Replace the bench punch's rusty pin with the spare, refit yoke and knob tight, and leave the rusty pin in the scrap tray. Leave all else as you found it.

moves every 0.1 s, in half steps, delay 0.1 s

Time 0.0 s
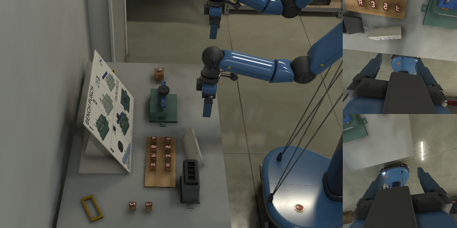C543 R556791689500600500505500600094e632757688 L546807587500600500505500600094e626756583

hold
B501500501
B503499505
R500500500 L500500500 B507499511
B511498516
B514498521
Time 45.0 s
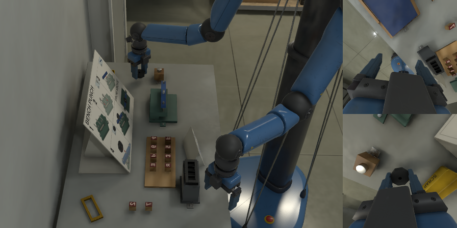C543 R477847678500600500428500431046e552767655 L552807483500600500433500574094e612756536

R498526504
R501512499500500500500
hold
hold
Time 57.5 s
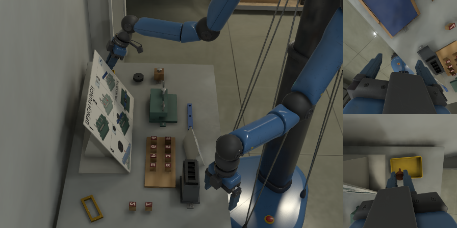C543 R443826666456589491482500598020e547765655 L553807483500600500433500574094e612756536

R461524519501526510500
R478524511500516506500
R494520502500506503500
R500510500
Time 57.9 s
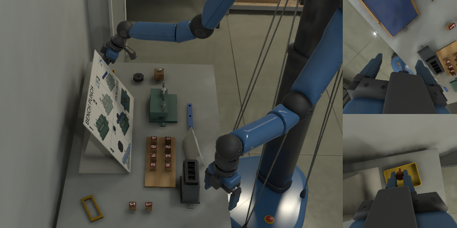C543 R436832669450587499498500600020e541763655 L552807483500600500433500574094e612756536

hold
R501500501
hold
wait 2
R504512496500492500507
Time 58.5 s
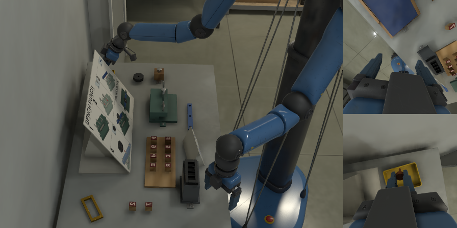C543 R436833669450587499498500600020e541763655 L553807483500600500433500574094e612756536

R507528493500484500500
R506538495500486500500
R503544497500492500500
R500540500500496500500
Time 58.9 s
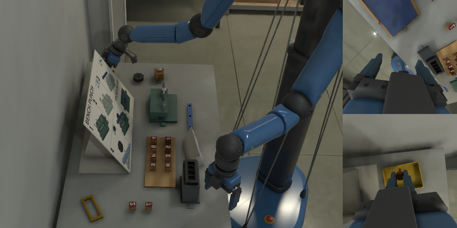C543 R437838668450587495490500599021e540762656 L553807483500600500433500574094e612756536

R501528501
R511520501
R517516501
R520518501
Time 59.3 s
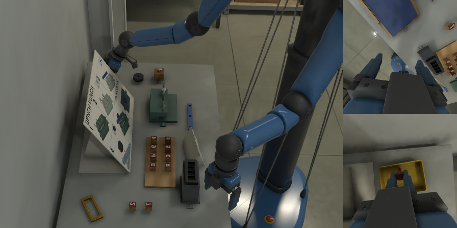C543 R437845668450587494488500599021e538761657 L552807483500600500433500574094e612756536

R517518501500500500507
R510516502
R506512500
R503506500
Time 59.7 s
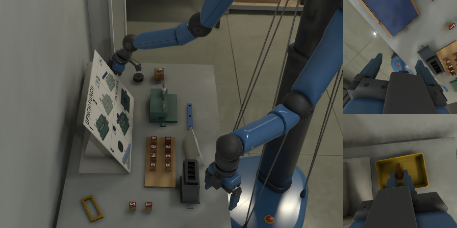C543 R441849669450586494488500599021e540762657 L553807483500600500433500574094e612756536

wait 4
R500498500500500500518
hold
hold
hold
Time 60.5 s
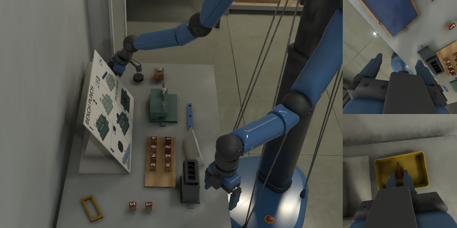C543 R441850669450586494488500599021e540762657 L553807483500600500433500574094e612756536

hold
hold
hold
hold
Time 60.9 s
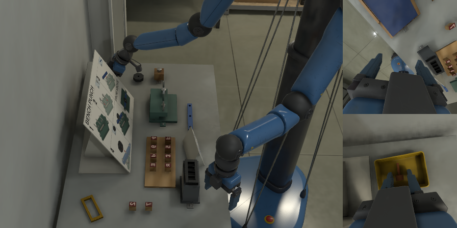C543 R441850669450586494488500599039e540762657 L553807483500600500433500574094e612756536

R500492500
R500478500
R501466501501498499500
R503458500500496497500
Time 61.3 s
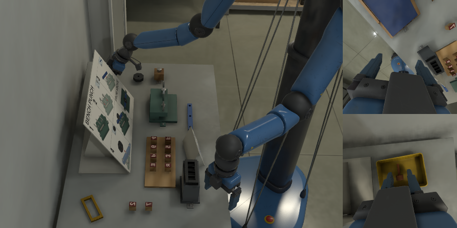C543 R441846669450587494488500599039e541762656 L552807483500600500433500574094e612756536

R510456502500488494500
R524462503500476492500
R535470506502468490500
R542476508503468489500
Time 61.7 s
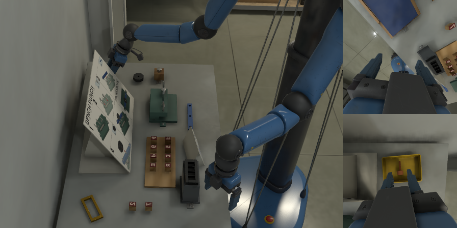C543 R445838669456589488475500597039e545764656 L553807483500600500433500574094e612756536

R548482508503468489500
R550486509503466489500
R550490511506468489500
R550492511506468489500
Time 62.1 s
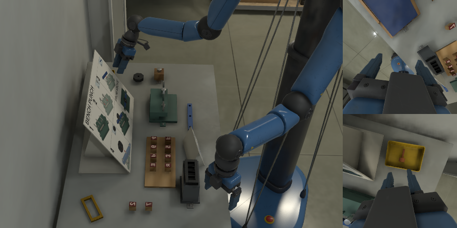C543 R455834671467593482451500587039e549765657 L553807483500600500433500574094e612756536

R550492511506468489500
R549490513508468491500
R552492513509466492500
R552494513509468492500
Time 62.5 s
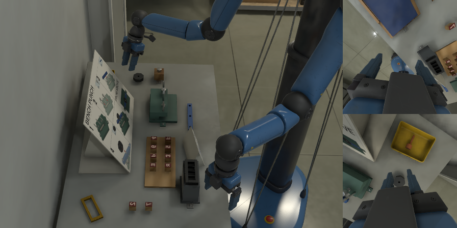C543 R467832674479596480431500572039e553766657 L553807483500600500433500574094e612756536

R550494514509468492500
R550494514509468492500
R550494514509468492500
R550496514510468494500
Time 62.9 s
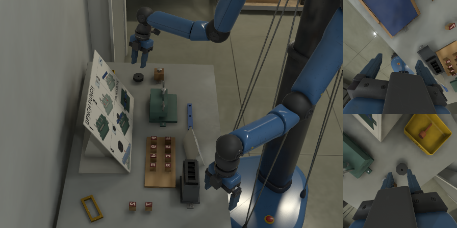C543 R478830677489598483415500553039e558768656 L553807483500600500433500574094e612756536

R550496514512468495500
R550496514512468495500
R549498516510466496500
R549502516510466496500
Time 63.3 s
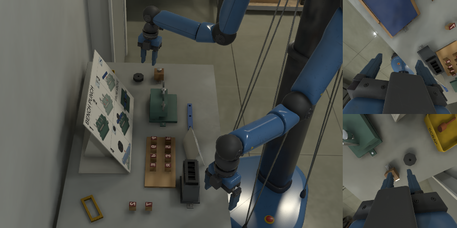C543 R489830680496599490404500529039e564769654 L553807483500600500433500574094e612756536

R546508515511470498500
R542514514511470498500
R531518510509474498500
R515518505507482499500
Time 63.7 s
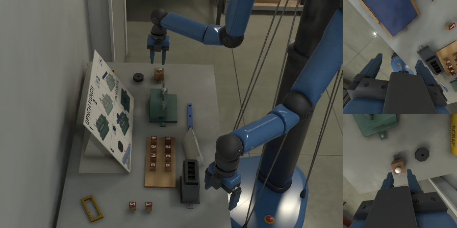C543 R499832683500600497400500506039e571770651 L553807483500600500433500574094e612756536

R507514502506490500500
hold
hold
hold
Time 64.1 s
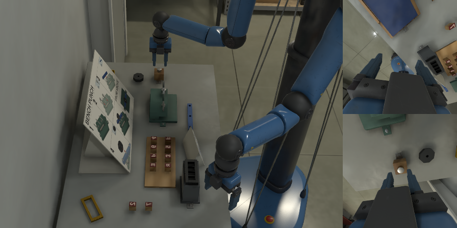C543 R500834684500600500400500499039e573770650 L553807483500600500433500574094e612756536

R499510501
R498522504
R498530504
R499534501
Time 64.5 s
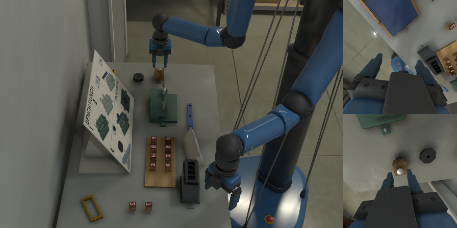C543 R500838684500600500400500499039e572770650 L553807483500600500433500574094e612756536

R500528500
R500516500
R500508500
hold
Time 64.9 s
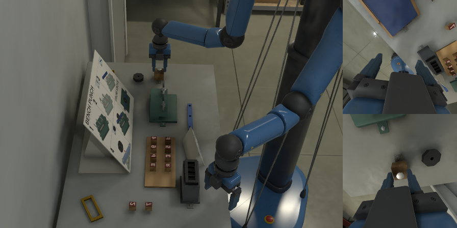C543 R500843684500600500400500499039e572770651 L553807483500600500433500574094e612756536

hold
hold
R499500499499500499461
R497500497
hold
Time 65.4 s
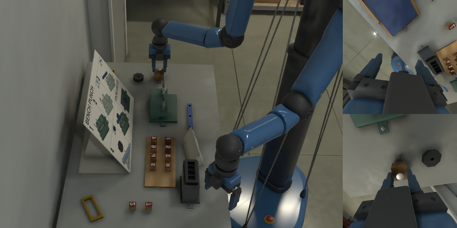C543 R500843684500600500400500499039e571770651 L553807483500600500433500574094e612756536

hold
hold
hold
hold
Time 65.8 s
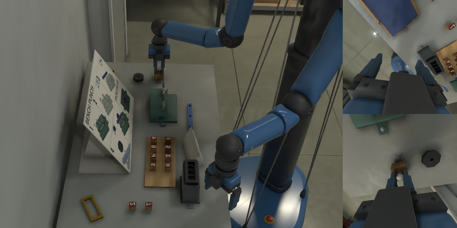C543 R500843684500600500400500499020e571770651 L553807483500600500433500574094e612756536

R500496500
R500484500
R500472500
R500462500
R500454500
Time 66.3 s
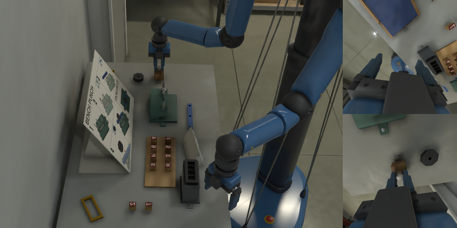C543 R500840684500600500400500499020e571770651 L553807483500600500433500574094e612756536

R499454499
R498456494
R489458475
R483464454
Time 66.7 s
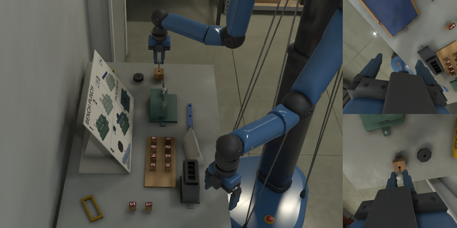C543 R499830683500600500400500499020e572770651 L553807483500600500433500574094e612756536

R480470429
R481476412
R487480404
R497484401
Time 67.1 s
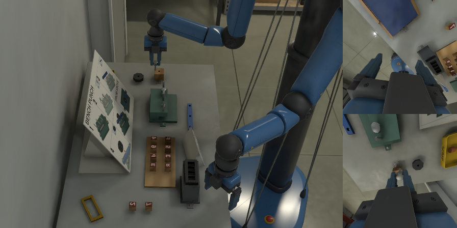C543 R495823669501600500400501499020e572770650 L553807483500600500433500574094e612756536

R504488400499500501500
R513490400
R520492402
R526496402
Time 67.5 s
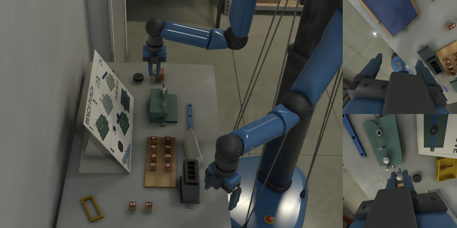C543 R496820646500600501400500499020e575770649 L553807483500600500433500574094e612756536

R532502410
R536510420
R533520441
R525528465
